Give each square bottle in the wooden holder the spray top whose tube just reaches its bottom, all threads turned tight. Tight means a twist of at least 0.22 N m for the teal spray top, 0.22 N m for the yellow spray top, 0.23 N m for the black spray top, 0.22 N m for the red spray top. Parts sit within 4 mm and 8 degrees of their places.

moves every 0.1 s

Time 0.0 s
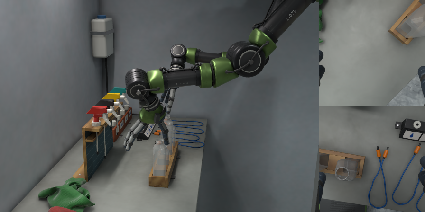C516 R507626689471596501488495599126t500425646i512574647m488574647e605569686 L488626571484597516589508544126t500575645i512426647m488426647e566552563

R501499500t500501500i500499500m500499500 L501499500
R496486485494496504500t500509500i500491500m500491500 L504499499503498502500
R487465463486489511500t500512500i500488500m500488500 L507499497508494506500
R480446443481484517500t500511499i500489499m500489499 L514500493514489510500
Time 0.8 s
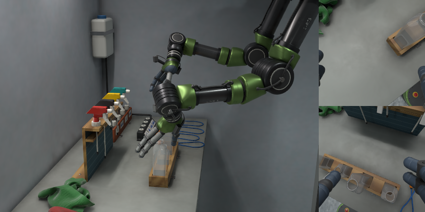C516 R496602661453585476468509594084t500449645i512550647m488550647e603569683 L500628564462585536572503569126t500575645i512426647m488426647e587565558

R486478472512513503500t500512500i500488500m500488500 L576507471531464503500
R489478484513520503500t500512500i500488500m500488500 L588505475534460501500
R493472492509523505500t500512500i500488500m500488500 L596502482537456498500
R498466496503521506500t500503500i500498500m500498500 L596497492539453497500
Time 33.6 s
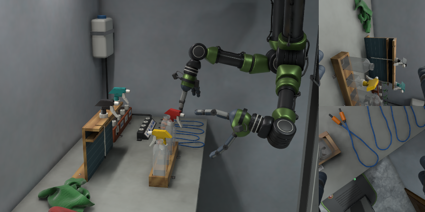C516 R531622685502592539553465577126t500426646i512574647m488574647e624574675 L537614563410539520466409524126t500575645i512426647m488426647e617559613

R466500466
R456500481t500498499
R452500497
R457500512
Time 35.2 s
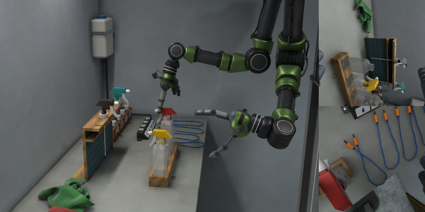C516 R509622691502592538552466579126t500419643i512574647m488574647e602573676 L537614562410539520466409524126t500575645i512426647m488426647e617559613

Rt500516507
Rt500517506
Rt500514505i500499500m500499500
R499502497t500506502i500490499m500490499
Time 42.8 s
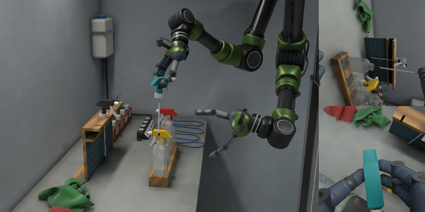C516 R500578600453587483457495590013t500485644i512515646m488515646e587568660 L537614563410539520466409524126t500575645i512426647m488426647e617559613

hold
hold
R502506501499500499500
R502515502498501499500
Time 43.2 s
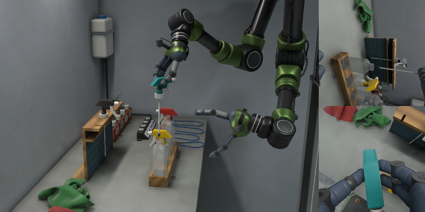C516 R500579600454587482457496590013t500485644i512515646m488515646e587568660 L537614562410539520466409524126t500575645i512426647m488426647e617559613

R502527502
R501539501499501499500
R501552500
R501562500
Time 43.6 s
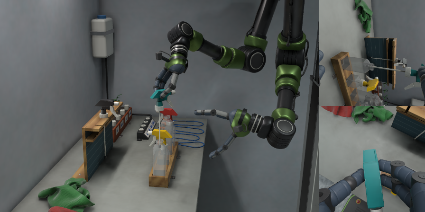C516 R500592600455587482457497590013t500485644i512515646m488515646e591569662 L537614563410539520466409524126t500575645i512426647m488426647e617559613

R502568500
R502567500
R502556501
R502542501
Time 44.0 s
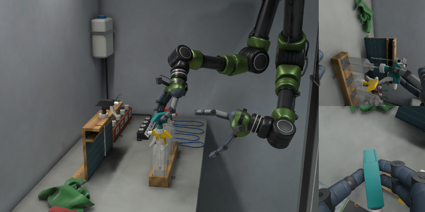C516 R500613600455587482458497590013t500485644i512515646m488515646e595571664 L537614563410539520466409524126t500575645i512426647m488426647e617559613

R501524501
R502512500
hold
hold
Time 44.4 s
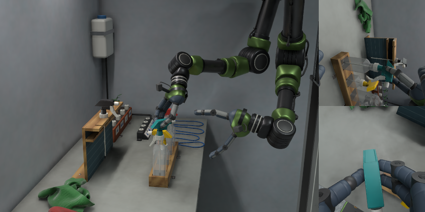C516 R500618600455587482458497591013t500485644i512515646m488515646e596571664 L537614563410539520466409524126t500575645i512426647m488426647e617559613

Rt500519491m500482492
R501499500
R501500500500503500500
R501501501500508501500
R501501501500514501500
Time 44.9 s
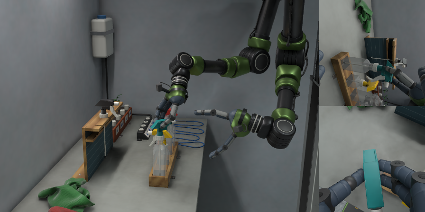C516 R500618600454587484462497593013t500485644i512515646m488515646e596571664 L537614563410539520466409524126t500575645i512426647m488426647e617559613

R502501500500519501500
R502501498500522500500
R502501497500524500500
R501501497500524500500
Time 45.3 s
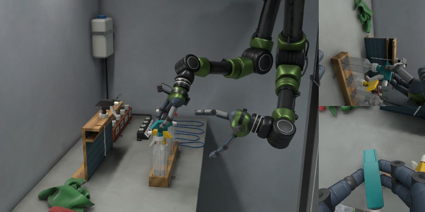C516 R500619600451587496486497599013t500485644i512515646m488515646e599572664 L537614563410539520466409524126t500575645i512426647m488426647e617559613

R501501497500524501500
R501501498500524501500
R501501497500524501500
R501501497500523501500
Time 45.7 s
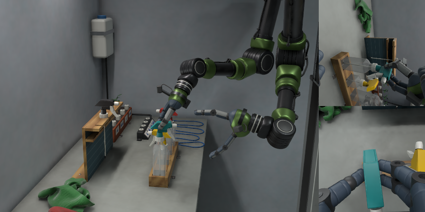C516 R500620600451587508510496599013t500485644i512515646m488515646e600572662 L537614563410539520466409524126t500575645i512426647m488426647e617559613

R501502497500522501500
R501503497499520501500
R500503498499518501500
R500504498499515500500
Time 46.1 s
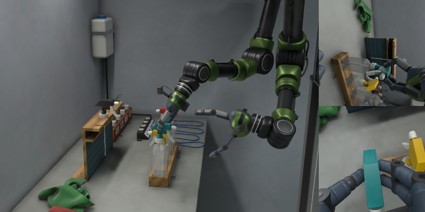C516 R500621599454587520535497594013t500485644i512515646m488515646e599571660 L537614562410539520466409524126t500575645i512426647m488426647e617559613

R501505499500513500500
R501504499500510500500t500519492i500482492
R501499501500498500500
hold
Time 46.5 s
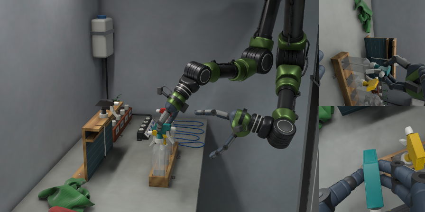C516 R500621599456587523541497591013t500485644i512515646m488515646e598570658 L537614563410539520466409524126t500575645i512426647m488426647e617559613

hold
hold
hold
hold
R502500500500502500500t500512496i500489496m500489496
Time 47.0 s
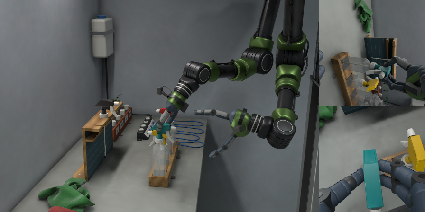C516 R500621599455587521539497592013t500485645i512515646m488515646e598571659 L537614562410539520466409524126t500575645i512426647m488426647e617559613

R502500500500504500500t500502499i500498499m500498499
R502500500500504500500t500499500i500501500m500501500
R501500500500504500500t500498500i500502500m500502500
Rt500497500i500503500m500503500
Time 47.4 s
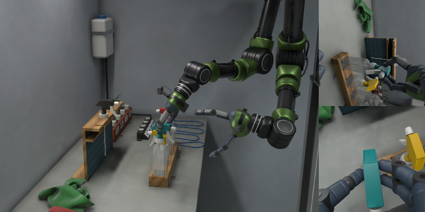C516 R500621599456587523542497591017t500483645i512516647m488517646e598571658 L537614562410539520466409524126t500575645i512426647m488426647e617559613

R500498500501503499500t500494500i500507500m500506500
R501490500501503497500t500485500i500515500m500514500
R502481501502504494500t500478500i500521500m500521500
R508472508503506488500t500474500i500525500m500526500
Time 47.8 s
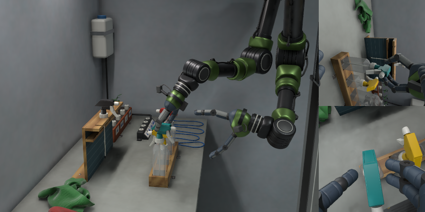C516 R500620599459587525545496589038t500472645i512527647m488527647e596570657 L537614563410539520466409524126t500575645i512426647m488426647e617559613

R516468517505509483500t500473500i500527500m500527500
R526470528505510480500t500477501i500527500m500524500
R535476537506511479500t500474500i500523500m500527500
R541483542506511479500t500483500
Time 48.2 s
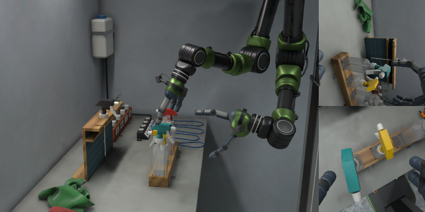C516 R507610606481592533552481583111t500435646i512563648m488564648e594569656 L537614562410539520466409524126t500575645i512426647m488426647e617559613

R542490541506511480500t500489499i500511499
R534506530505508484500
R522519512503505490500t500499500
R512522489
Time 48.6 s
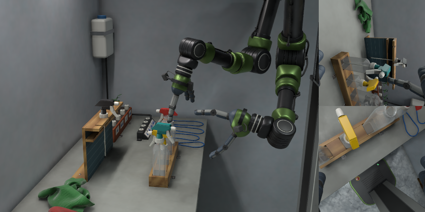C516 R518609617500592538555468577126t500425645i512574647m488574647e596570659 L537614563410539520466409524126t500575645i512426647m488426647e617559613

R505515469
R492507459
R479503459
R464501470
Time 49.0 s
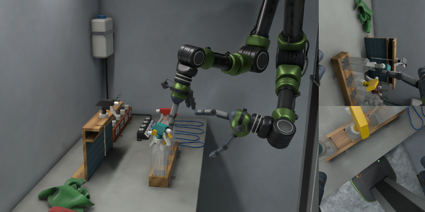C516 R517614606503592540555465576126t500426646i512575646m488574647e591568652 L537614563410539520466409524126t500575645i512426647m488426647e617559613

R456500484t500499499
R453499504
R457499520t500498499
R468499535
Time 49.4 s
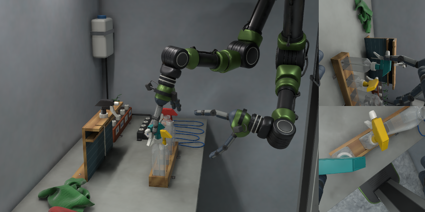C516 R503614604504592540554465576126t500426645i512574647m488574647e580562647 L537614562410539520466409524126t500575645i512426647m488426647e617559613

R481500545
R499499549
R516499547
R533500538
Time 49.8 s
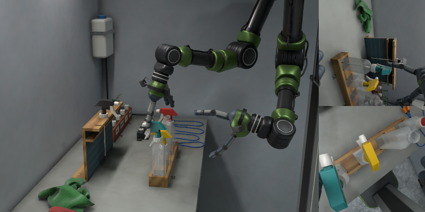C516 R499614619503592539555466576126t500423644i512574647m488574647e582565654 L537614562410539520466409524126t500575645i512426647m488426647e617559613

R544500525t500502501
R549500508
R548500491
R541500473
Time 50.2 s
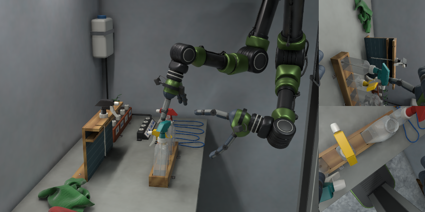C516 R514614624503592539555466576126t500424645i512574647m488574647e594570660 L537614563410539520466409524126t500575645i512426647m488426647e617559613

R529500461t500501501
R512500453
R496500451
R479500457t500500499
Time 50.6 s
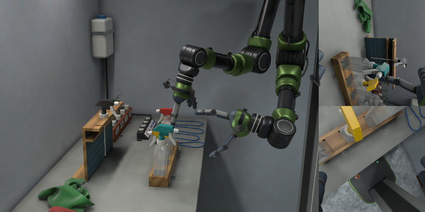C516 R520615610503592540555465576126t500426647i512574647m488574647e594569656 L537614563410539520466409524126t500575645i512426647m488426647e617559613

R465500467t500499499
R456499484t500497498
R453499500t500498499
R458499515
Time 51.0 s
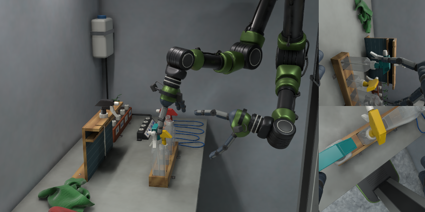C516 R507615602503592540554465576126t500425645i512574647m488574647e582563647 L537614562410539520466409524126t500575645i512426647m488426647e617559613

R467499526
R479499531
R489499531
R497500527
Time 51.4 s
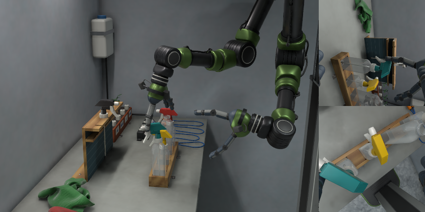C516 R498615611503592539554465576126t500424645i512574647m488574647e578562649 L537614562410539520466409524126t500575645i512426647m488426647e617559613

R501500522t500501501
R504500517
R504499514t500506503
R503500511t500510504
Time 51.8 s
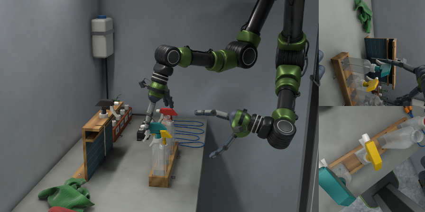C516 R498615616503592539554466577126t500417642i512574647m488574647e580564652 L537614562410539520466409524126t500575645i512426647m488426647e617559613

Rt500512505
Rt500514506
R503499505t500515507
R503499505t500517507
